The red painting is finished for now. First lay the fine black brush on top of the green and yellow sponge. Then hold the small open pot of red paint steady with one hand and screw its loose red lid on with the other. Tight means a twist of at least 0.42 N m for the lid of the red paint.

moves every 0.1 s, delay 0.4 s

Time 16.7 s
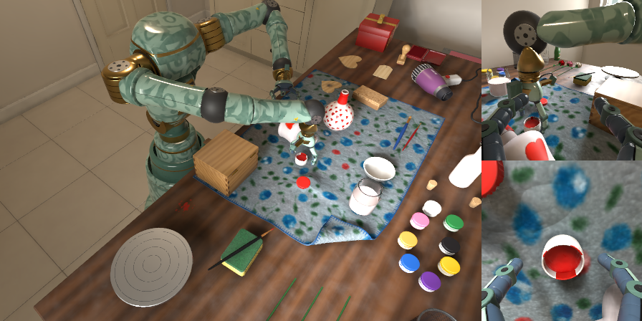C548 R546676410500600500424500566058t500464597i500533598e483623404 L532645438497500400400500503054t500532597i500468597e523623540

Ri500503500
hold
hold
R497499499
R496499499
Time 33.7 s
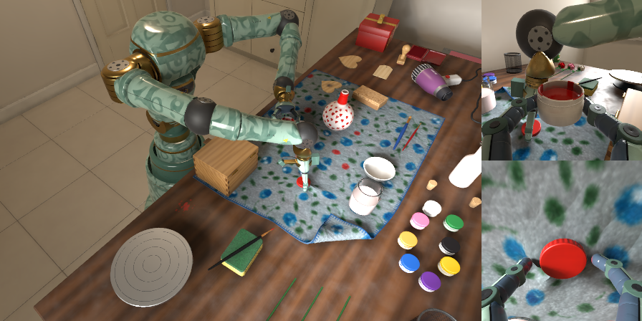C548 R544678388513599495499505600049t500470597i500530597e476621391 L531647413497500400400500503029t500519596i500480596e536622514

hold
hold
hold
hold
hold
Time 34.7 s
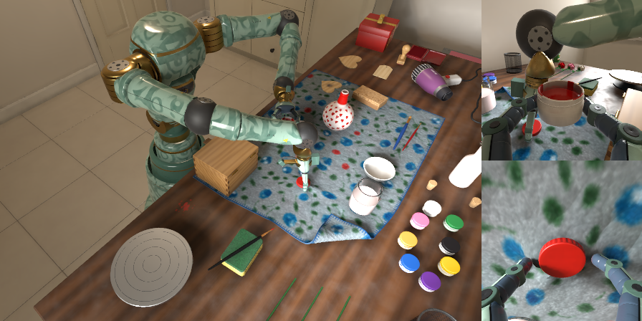C548 R544678388513599495499505600049t500470597i500530597e476621391 L531647413497500400400500503029t500519596i500480596e536622514

hold
hold
hold
hold
hold
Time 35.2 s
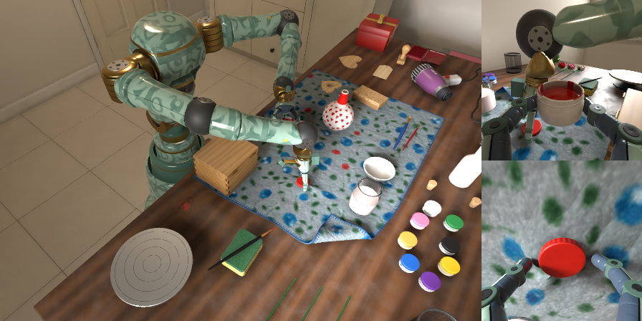C548 R544678388513599495499505600049t500470597i500530597e476621391 L531647413497500400400500503029t500519596i500480596e536622514

hold
hold
hold
hold
hold
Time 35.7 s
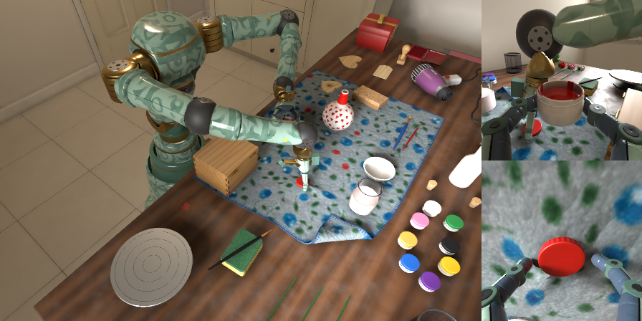C548 R544678388513599495499505600049t500470597i500530597e476621391 L531647413497500400400500503029t500519596i500480596e536622514

hold
hold
hold
hold
hold
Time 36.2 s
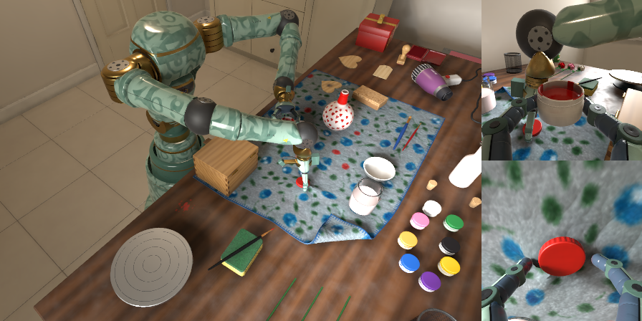C548 R544678388513599495499505600049t500470597i500530597e476621391 L531647413497500400400500503029t500519596i500480596e536622514

hold
hold
hold
hold
hold
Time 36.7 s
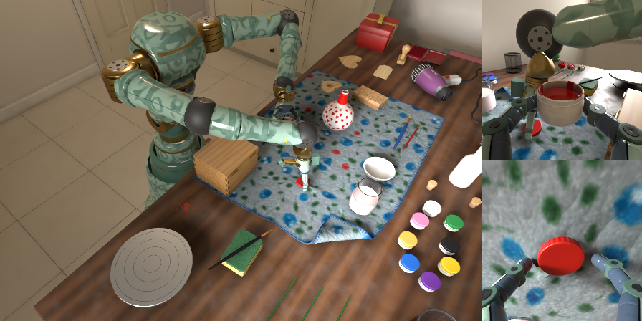C548 R544678388513599495499505600049t500470597i500530597e476621391 L531647413497500400400500503029t500519596i500480596e536622514

hold
hold
hold
hold
hold
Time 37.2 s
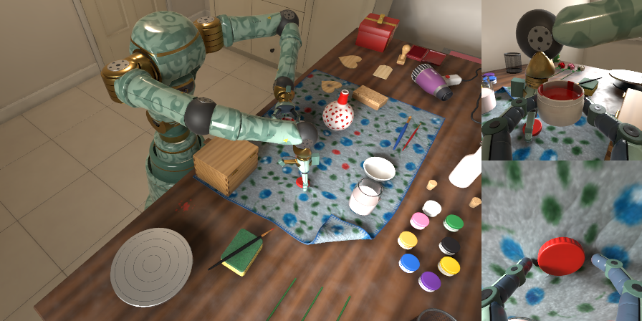C548 R544678388513599495499505600049t500470597i500530597e476621391 L531647413497500400400500503029t500519596i500480596e536622514

R498500501498500500500
R498500501496500501500
R498501500495500501500
R499501500495500501500
hold
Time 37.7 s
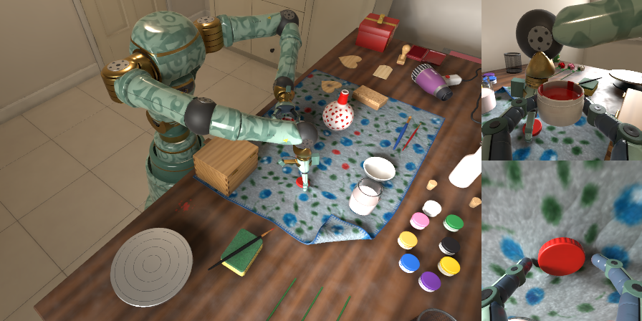C548 R544678388513599494499506600049t500470597i500530597e476621392 L531647413497500400400500503029t500519596i500480596e536622514

hold
hold
Ri500501500
hold
hold
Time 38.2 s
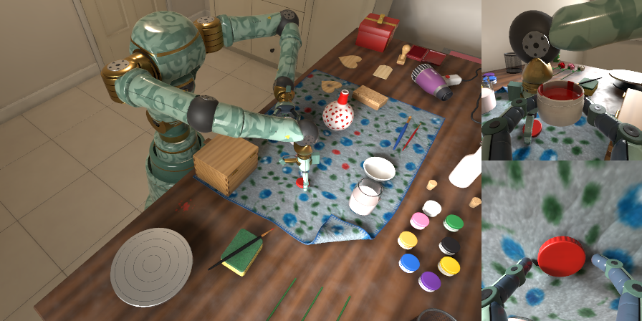C548 R544678388511599488498512599049t500470597i500530597e477621393 L531647413497500400400500503029t500519596i500480596e536622514

hold
hold
hold
Ri500500499
hold
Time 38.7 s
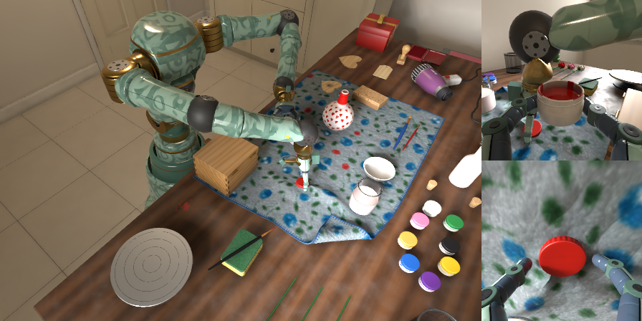C548 R544678388511599488498512599050t500470597i500530597e477621393 L531647413497500400400500503029t500519596i500480596e536622514

hold
hold
hold
Ri500500501
hold
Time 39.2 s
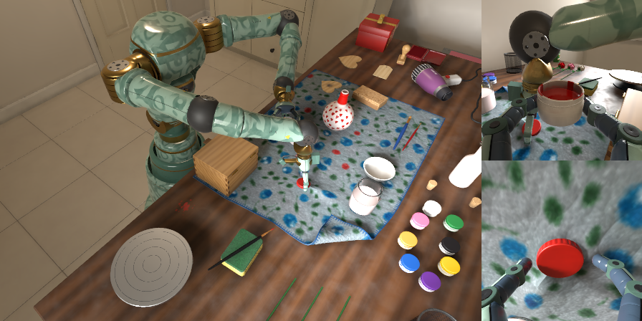C548 R544678388511599488498512599050t500470597i500530596e477621393 L531647413497500400400500503029t500519596i500480596e536622514

hold
hold
hold
hold
Ri500501500
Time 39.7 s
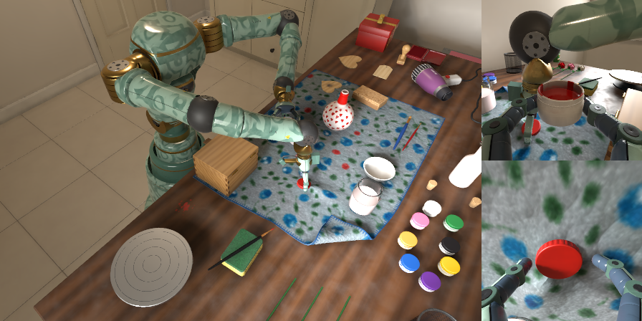C548 R544678388511599488498512599049t500470597i500530597e477621393 L531647413497500400400500503029t500519596i500480596e536622514

hold
hold
hold
hold
hold
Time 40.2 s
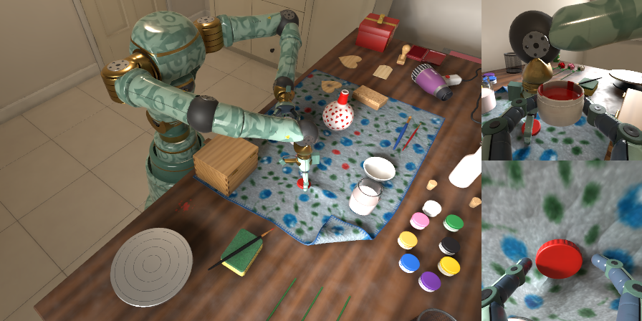C548 R544678388511599488498512599049t500470597i500530597e477621393 L531647413497500400400500503029t500519596i500480596e536622514

hold
hold
hold
Ri500501500
hold
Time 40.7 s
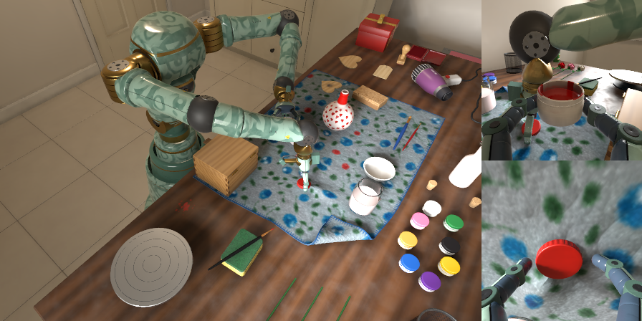C548 R544678388511599488498512599049t500470597i500530597e477621393 L531647413497500400400500503029t500519596i500480596e536622514

hold
hold
Ri500501500
hold
hold
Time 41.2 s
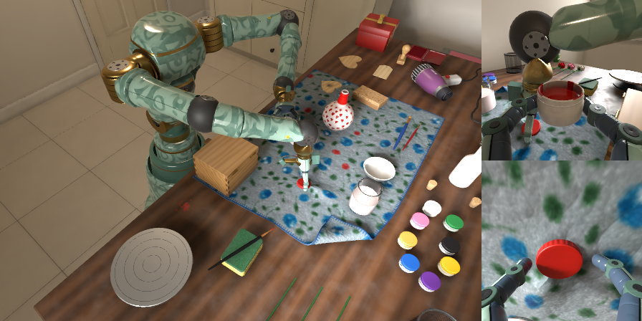C548 R544678388511599488498512599050t500470597i500530597e477621393 L531647413497500400400500503029t500519596i500480596e536622514

hold
hold
hold
hold
hold
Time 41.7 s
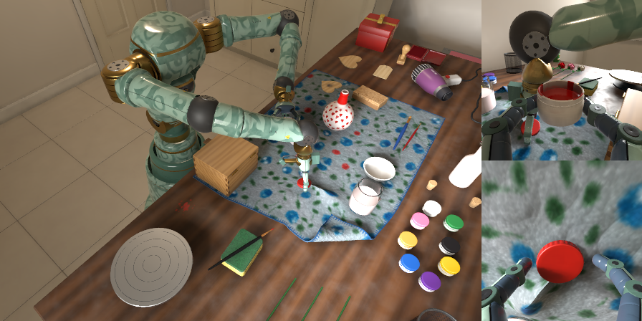C548 R544678388511599488498512599050t500470597i500531597e477621393 L531647413497500400400500503029t500519596i500480596e536622514

hold
hold
Ri500499500
hold
hold
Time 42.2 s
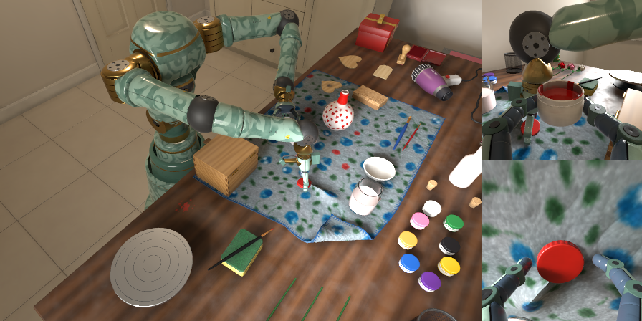C548 R544678388511599488498512599050t500470597i500531597e477621393 L531647413497500400400500503029t500519596i500480596e536622514

hold
hold
Ri500501500
hold
hold
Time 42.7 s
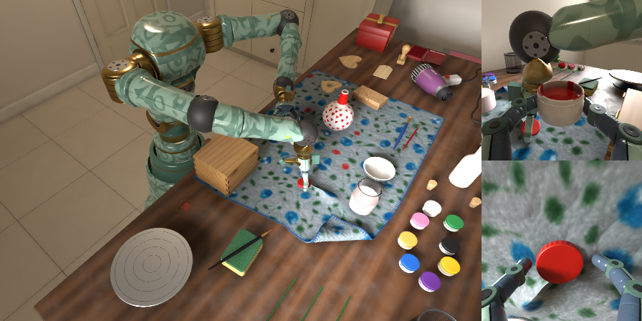C548 R544678388511599488498512599049t500470597i500530597e477621393 L531647413497500400400500503029t500519596i500480596e536622514

hold
hold
hold
Ri500499500
Ri500499500
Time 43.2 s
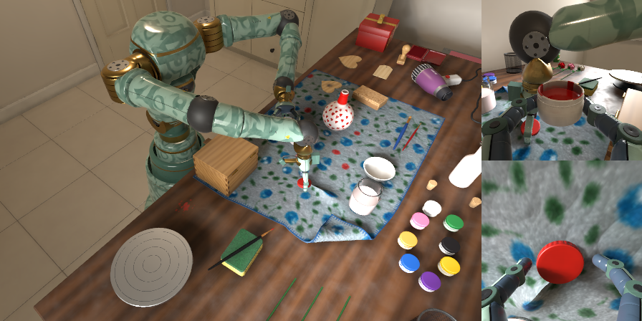C548 R544678388511599488498512599050t500470597i500530597e477621393 L531647413497500400400500503029t500519596i500480596e536622514

Ri500499500
Ri500501500
Ri500501500
hold
hold
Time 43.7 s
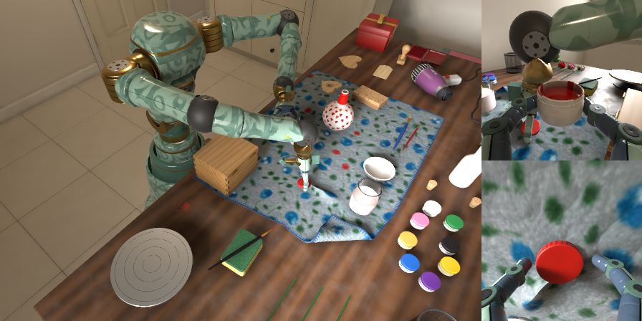C548 R544678388511599488498512599049t500470597i500530597e477621393 L531647413497500400400500503029t500519596i500480596e536622514

hold
hold
hold
hold
hold
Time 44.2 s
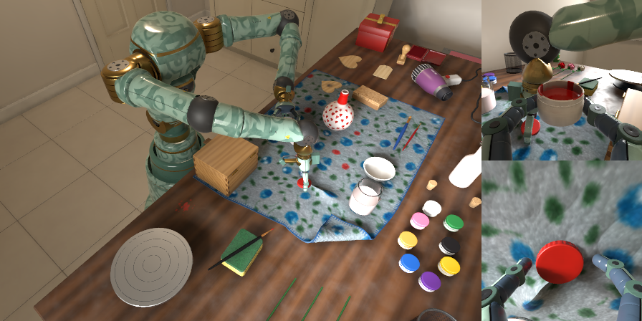C548 R544678388511599488498512599050t500470597i500530597e477621393 L531647413497500400400500503029t500519596i500480596e536622514

hold
hold
hold
hold
hold
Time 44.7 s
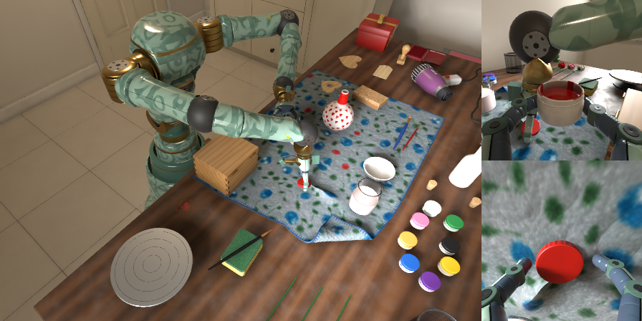C548 R544678388511599488498512599050t500470597i500530597e477621393 L531647413497500400400500503029t500519596i500480596e536622514

hold
hold
hold
hold
hold
